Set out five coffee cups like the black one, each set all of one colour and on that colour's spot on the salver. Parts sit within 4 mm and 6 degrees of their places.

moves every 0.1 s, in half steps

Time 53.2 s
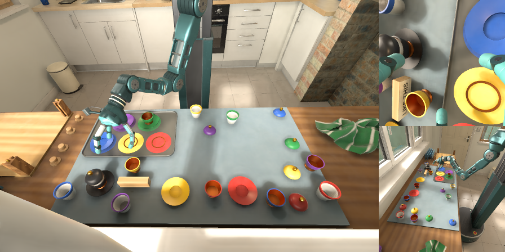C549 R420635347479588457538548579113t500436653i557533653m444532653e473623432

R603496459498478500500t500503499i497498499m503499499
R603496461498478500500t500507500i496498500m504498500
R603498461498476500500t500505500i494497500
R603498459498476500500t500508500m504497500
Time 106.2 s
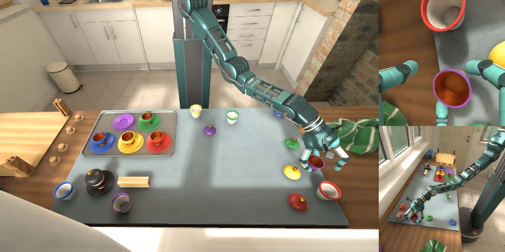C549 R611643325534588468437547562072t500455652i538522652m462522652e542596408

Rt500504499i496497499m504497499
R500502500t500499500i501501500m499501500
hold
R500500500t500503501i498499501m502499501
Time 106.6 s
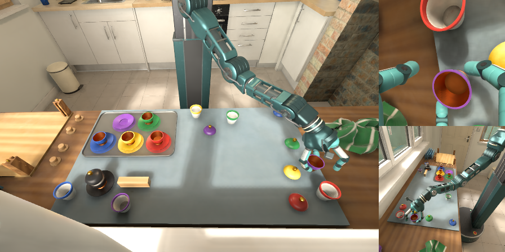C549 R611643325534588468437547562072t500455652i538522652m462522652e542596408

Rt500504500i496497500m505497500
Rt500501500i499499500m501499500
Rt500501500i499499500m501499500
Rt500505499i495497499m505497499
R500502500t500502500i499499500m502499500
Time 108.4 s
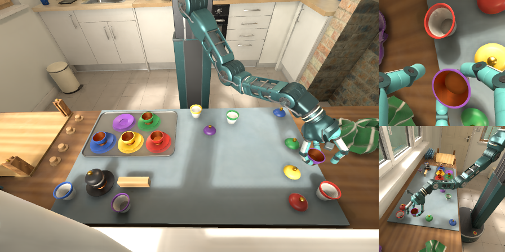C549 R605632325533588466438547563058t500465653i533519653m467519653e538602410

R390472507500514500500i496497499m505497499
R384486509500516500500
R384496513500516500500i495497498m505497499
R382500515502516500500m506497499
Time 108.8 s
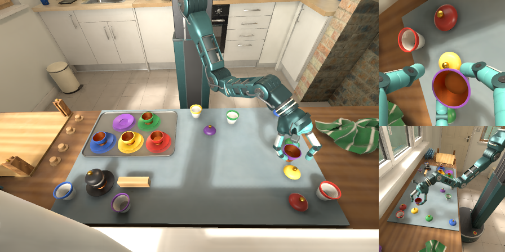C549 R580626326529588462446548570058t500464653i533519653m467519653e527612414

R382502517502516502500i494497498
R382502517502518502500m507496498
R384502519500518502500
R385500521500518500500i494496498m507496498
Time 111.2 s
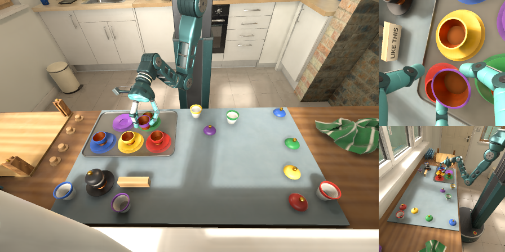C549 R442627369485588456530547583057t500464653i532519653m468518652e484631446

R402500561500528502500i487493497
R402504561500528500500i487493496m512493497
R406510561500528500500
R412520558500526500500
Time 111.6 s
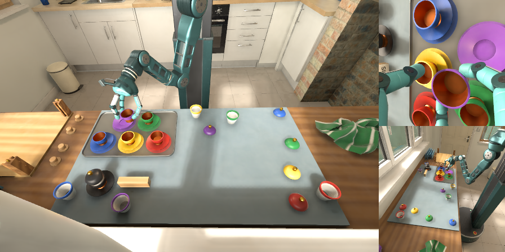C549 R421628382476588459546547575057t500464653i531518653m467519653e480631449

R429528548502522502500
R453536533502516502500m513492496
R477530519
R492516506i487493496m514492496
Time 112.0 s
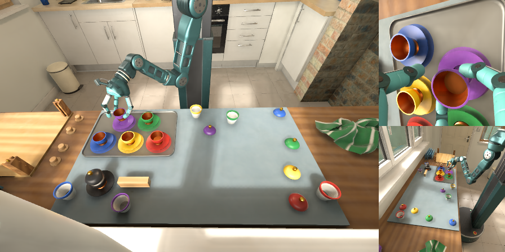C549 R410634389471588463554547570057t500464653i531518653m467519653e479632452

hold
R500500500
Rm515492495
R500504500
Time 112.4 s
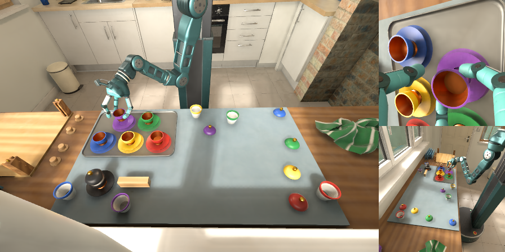C549 R410635389471588463554547570057t500464653i531518653m468519653e480632453

R500512500m515491495
R500518500
R500522500
R500520500m516491495
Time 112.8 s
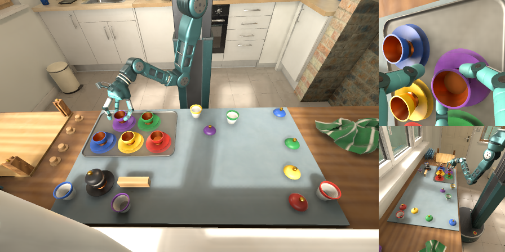C549 R410639389471588463554547570056t500464653i532518653m468519653e481632454

R502518500i486492496
R500514500
R500508500i486492495m516491494
R500504500t500495500i491495496m511494495
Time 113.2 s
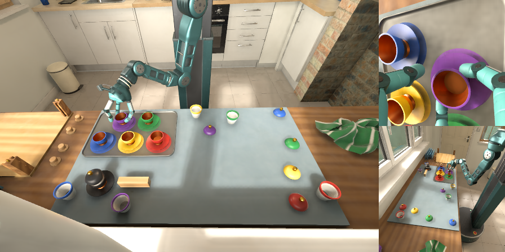C549 R410641389471588463554547570056t500464653i532518653m468518653e483633455

Rt500491500i495497497m507496496
Ri496498497m505497497
Ri497498498m503498498
Ri497498498m502499499
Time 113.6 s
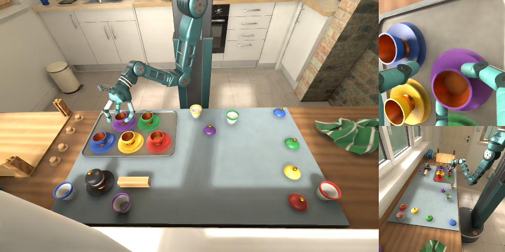C549 R410641389471588463554547570064t500456653i534519651m468518651e483633455

Ri498499499m501500499
Ri499499500m500500499
Ri501500500m499501500
Rm498501501
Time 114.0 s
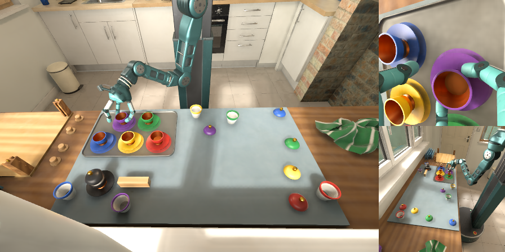C549 R410641389471588463554547570065t500455653i534520651m467519650e483633455

Ri502501500m497501501
Ri502501501m497502501
Ri503502501m496502501
Ri503502501
hold
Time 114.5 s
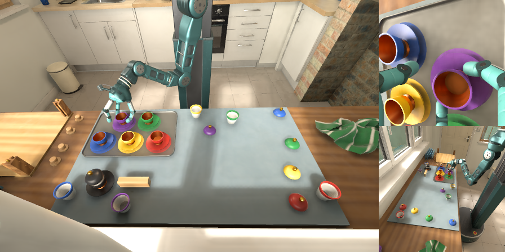C549 R410641389471588463554547570070t500455653i537521652m463521652e483633455

hold
R500480500
R504460502
R518452502500496500500
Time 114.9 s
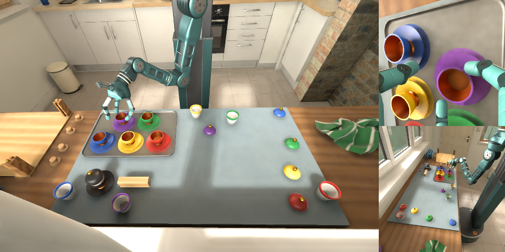C549 R410636390471588463554547570072t500455653i538522652m462522652e481632454

R540460503498488500500t500499500i501501500m499501500
R568468506498478500500
R588478512498470500500i502501500m498501500
R594486511498464500500t500499500
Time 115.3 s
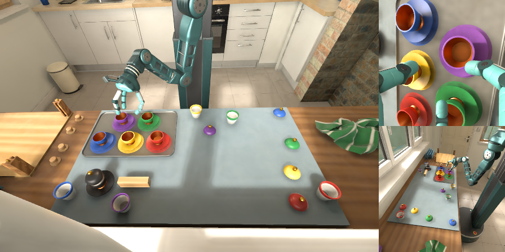C549 R422630391476588458544548576074t500455653i539523652m461523652e484633456

R590492510498462500500t500498500i502501500m498501500
R582498508498460498500
R578500508498460498500
R574500508496460498500t500499500
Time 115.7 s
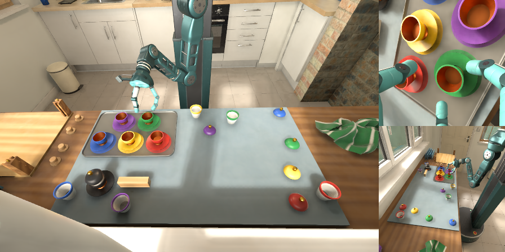C549 R442629393490587451519550585077t500453653i541523652m459523652e490634460

R572498508496462498500t500499500i501501500m499501500
R568498506498462498500
R566500506498462500500
R562500506498462500500
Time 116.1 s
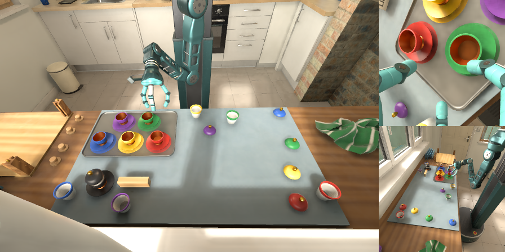C549 R457629395503586449495551586079t500452653i541524652m459524652e494635463

R562500506496462498500
R562498506498462498500
R560498506498462498500
R558498504498460498500
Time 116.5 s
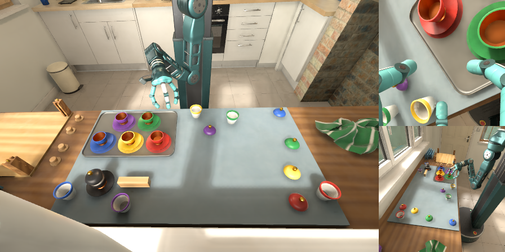C549 R470629396517585450473553580079t500452653i541524652m459524652e495635464

R558500504498460498500
R558500504498462498500
R558500504498462498500
R560500504498462498500
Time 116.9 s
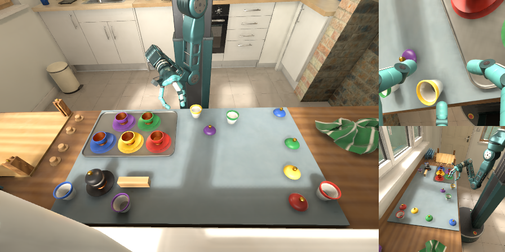C549 R481629397529584455455554571079t500452653i541524652m459524652e495635463

R560500504498462498500
R560500504498462498500
R558500504498462498500
R558502504500464498500
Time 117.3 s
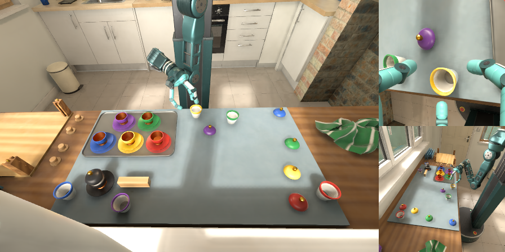C549 R495629399542583464436555553079t500452653i541524652m459524652e495635462

R554504503500466498500
R544508503500472500500
R532508501498480500500
R518506502
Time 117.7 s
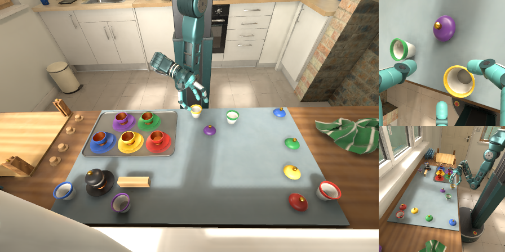C549 R503630400548583472428556541079t500452653i541524652m459524652e495635461

R506502502500496498500
hold
hold
R500510500
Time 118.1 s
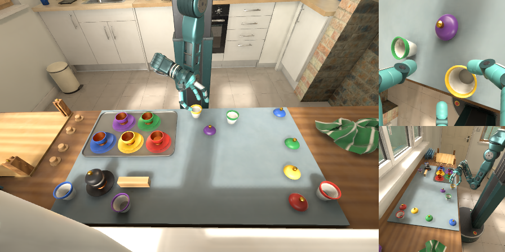C549 R504631400549583473428556540079t500452653i541524652m459524652e496635461

R502522500
R502532500
R500534500
R500530500
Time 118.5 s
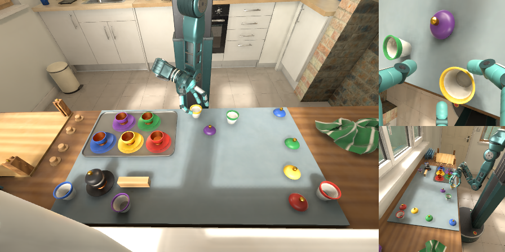C549 R504637400549583473428556540079t500452653i541524652m459524652e498635464

R500524500t500502500i498499500m502499500
R500516500t500504500i496497500m504497500
R500508500t500502500i499499500m501499500
hold
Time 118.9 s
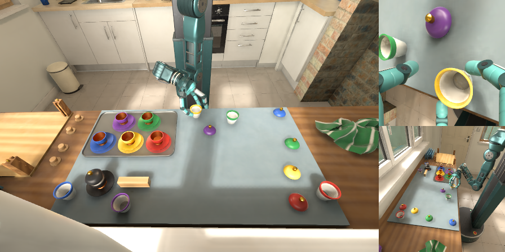C549 R504640400549583473428556541075t500455653i540523652m460523652e500635466

R500500500
Rt500501500i499500500m501500500
Rt500504500i495497500m505497500
Rt500502500i498499500m502499500
hold
Rt500506499i494497499m506497499
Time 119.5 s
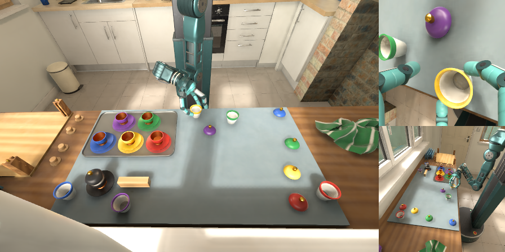C549 R504640400549583473428556541070t500457653i537521652m463521652e500635466

Rt500502500i498499500m502499500
Rt500504500i496498500m504498500
Rt500499501i501500501m499500501
Rt500501500
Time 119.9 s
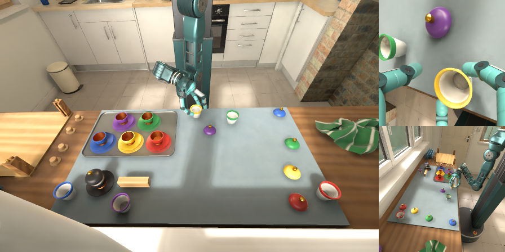C549 R504640400549583473428556541064t500461653i535520652m465520652e500635466

R500502500t500504499i495497499m505497499
Rt500509498i490494498m510494498
R500504500t500511497i486492496m514492496
hold
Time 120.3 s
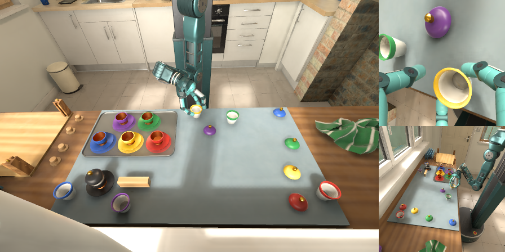C549 R504640400549583473428556541058t500466651i533519652m467519652e500635466

Rt500495501i499499500m501499500
hold
Ri498499501
Rt500498501m503498500
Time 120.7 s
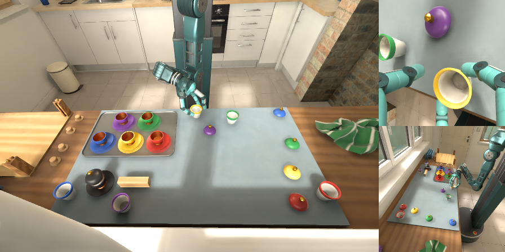C549 R504640400549583473428556541059t500464652i534520652m466519652e500635466

R498490498500502500500
R492470496500504500500i496498499
R474456487500510500500m504498500
R447452473500520500500i495497499
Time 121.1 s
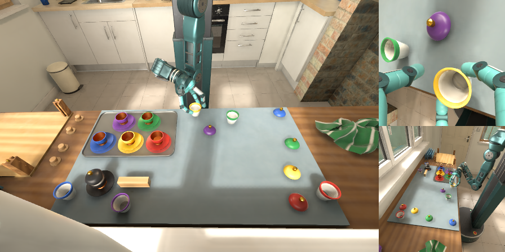C549 R502635399548583471429556543060t500464652i534519653m466520653e497635463

R423458460500530500500m505497499
R407468453500534500500i495497499m505497499
R401476449500534500500
R399480449500530500500m506497499
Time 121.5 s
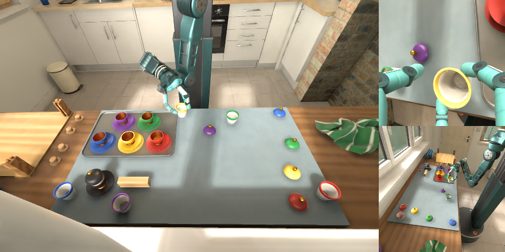C549 R484628389541583461441556558059t500464652i533519653m466519653e487633455

R399482449500528502500i494497498
R399484449500526502500m506496498
R399486447500524502500i494496498
R399486447498520500500m507496498
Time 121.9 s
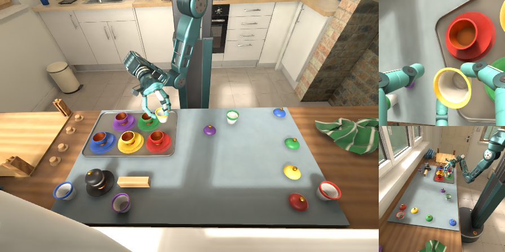C549 R463625378533583455452556568059t500464652i533519653m467519653e475629447

R399486447498518502500
R397486447500518502500i493496498m507496498
R399488449500516502500
R403494451500514500500m508496498
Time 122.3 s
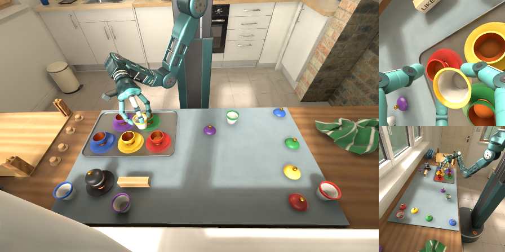C549 R442622366527583451460556573059t500464652i533519653m467519653e463622439

R419502458498512502500i492496498
R439512468498510502500
R465514481i492495498m508495498
R486508492
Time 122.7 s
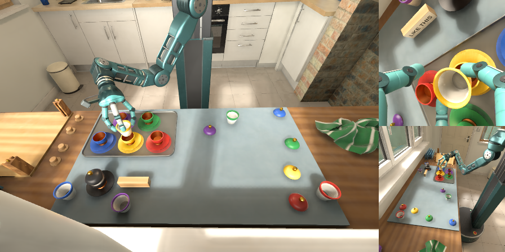C549 R428624359524583449465556575059t500464652i533519652m467519653e456616436

Ri491495498
Rm509495498
hold
R502508500
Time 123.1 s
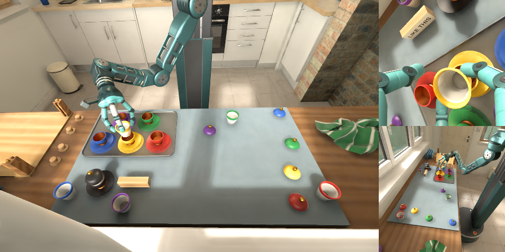C549 R428624359524583449465556575059t500464652i533519652m467519653e456616436

R502520498i491495498m509495497
R502532498i490494498m510494497
R502538498
R500536500
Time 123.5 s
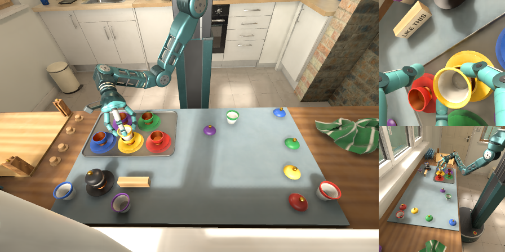C549 R428631359524583449465556575058t500464652i533519653m467519652e458618437

R500532500
R500522502
R500514502i489494497
R500506500t500494500i494497498m505497498
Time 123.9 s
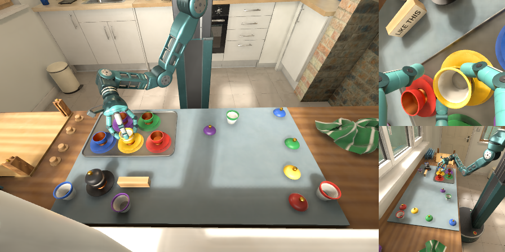C549 R428635359524583449465556575058t500463652i533519653m467519652e459619438

Rt500490500i498499498m500500498
Rt500491500i500500498m499501499
Ri501501499m498501499
Ri502501499m498501500
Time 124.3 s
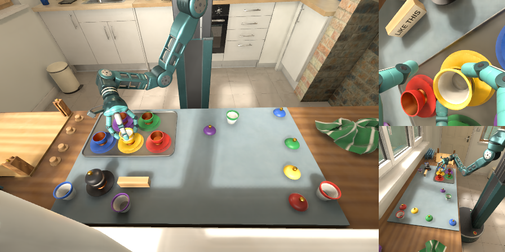C549 R428635359524583449465556575067t500454652i534520651m465520651e459619437

Ri503502500m497501500
Ri504502500m496502501
Ri504502501m496502501
Ri503502501
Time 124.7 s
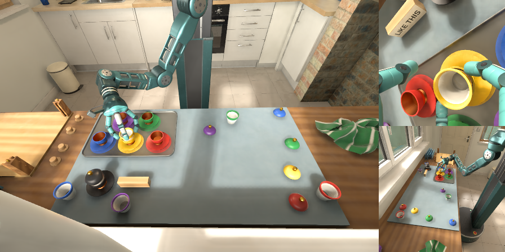C549 R428635359524583449465556575074t500454652i539522652m461522652e459619437

hold
hold
R500478500
R504458502
R520446505502498500500
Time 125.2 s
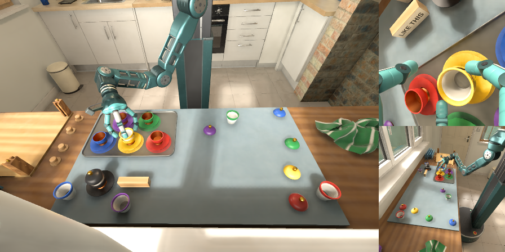C549 R428631359523583449465556575075t500454652i539523652m461523652e458618437

R544452509504494500500i501501500m499501500
R572464514504490502500
R595478521506486502500t500499500
R607490525506484502500
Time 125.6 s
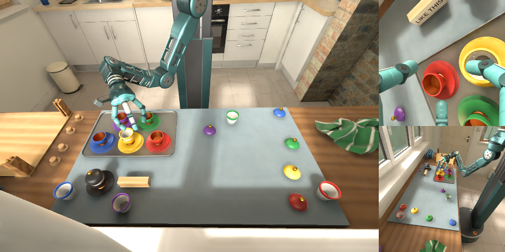C549 R441623362525585453460553574076t500454652i540523652m460523652e463621437

R609498523508484502500t500499500i501501500m499501500
R609506523508482504500
R609508523508482504500t500499500
R609508525508480504500
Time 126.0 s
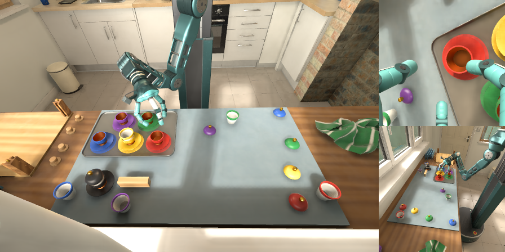C549 R461623367527587460451549572077t500453652i541523652m459523652e473626438

R609506523510480504500t500499500i501501500m499501500
R607506523510478506500t500499500
R607506523508476506500
R609508523508474506500
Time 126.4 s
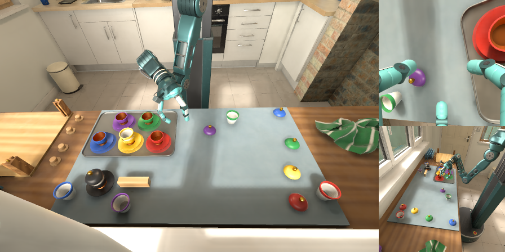C549 R483625373529591469439542567079t500452652i541524652m459524652e482629439

R609508523508474508500
R609508523508472508500
R609506525506470508500
R609506523506470508500
